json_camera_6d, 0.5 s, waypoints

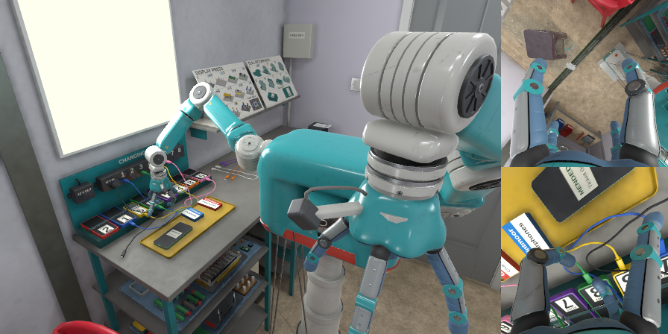R -356 154 1245, 2 91 42, -95 -12 30, 37, tips 0 -25 111, 94 0 111, 0 25 111, -96 0 109. L 131 129 318, 1 91 42, -83 -23 51, 126, tips 0 73 123, 73 0 123, 0 -73 123, -73 0 123. Base. Camera 741, -2 -91 -42
{"right": {"position": [-0.356, 0.154, 1.245], "rotation": [-0.320, 0.401, -0.858, -0.947, -0.120, 0.297], "gripper": 0.037, "thumb": [0.000, -0.025, 0.111], "index": [0.094, 0.000, 0.111], "middle": [0.000, 0.025, 0.111], "ring": [-0.096, 0.000, 0.109]}, "left": {"position": [0.131, 0.129, 0.318], "rotation": [-0.561, 0.355, -0.748, -0.827, -0.231, 0.512], "gripper": 0.126, "thumb": [0.000, 0.073, 0.123], "index": [0.073, 0.000, 0.123], "middle": [0.000, -0.073, 0.123], "ring": [-0.073, 0.000, 0.123]}, "base": [0.000, 0.000, 0.000]}

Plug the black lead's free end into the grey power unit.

{"right": {"position": [-0.343, 0.131, 1.226], "rotation": [-0.320, 0.405, -0.856, -0.947, -0.127, 0.294], "gripper": 0.037, "thumb": [0.000, -0.026, 0.111], "index": [0.097, 0.000, 0.108], "middle": [0.000, 0.025, 0.111], "ring": [-0.096, 0.000, 0.108]}, "left": {"position": [0.131, 0.129, 0.318], "rotation": [-0.561, 0.355, -0.748, -0.828, -0.231, 0.512], "gripper": 0.126, "thumb": [0.000, 0.073, 0.123], "index": [0.073, 0.000, 0.123], "middle": [0.000, -0.073, 0.123], "ring": [-0.073, 0.000, 0.123]}, "base": [0.000, 0.000, 0.000]}
